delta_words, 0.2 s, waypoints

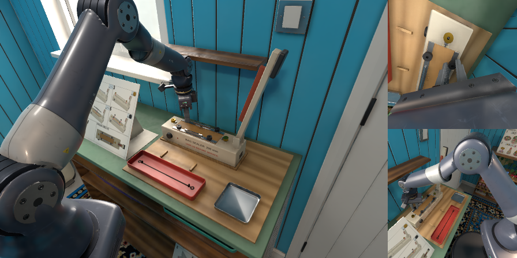R -56 495 762, 3 100 5, -9 -4 100, 18. Base. Camera 600, -3 59 81, 100 6 0

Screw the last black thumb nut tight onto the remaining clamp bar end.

R up 1 near 1 tipaway 1 cw 27 tipleft 1 close 3 B500500500
